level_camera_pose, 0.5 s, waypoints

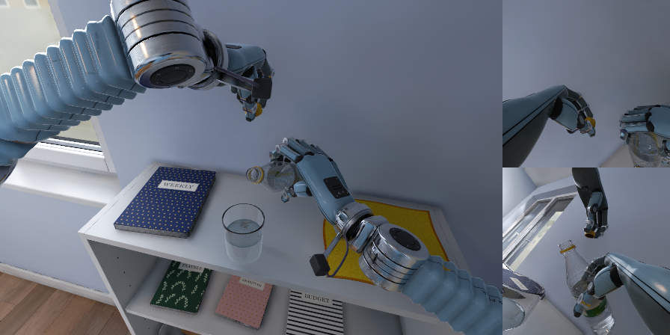R 64 323 441, -42 70 57, -25 -70 68, 59, tips 16 50 129, 25 124 127, 6 126 128, -11 125 122, -27 121 106. L 4 169 447, 7 96 27, -35 28 -89, 23, tips 17 -72 128, 25 -109 128, 7 -113 128, -11 -105 123, -28 -108 106. Camera 443, 0 56 83, 100 0 0
R516581360458570557475430568059t500500500i500500500m500500500r500500500l500500500 L501542362507596527465528411023t500500500i500500500m500500500r500500500l500500500

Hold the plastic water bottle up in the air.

R518573361435566536503454589044t500514499i499486499m500491498r500497500l500501500 L514535357491599512506513401008t501482494i499511498m500509498l500499500
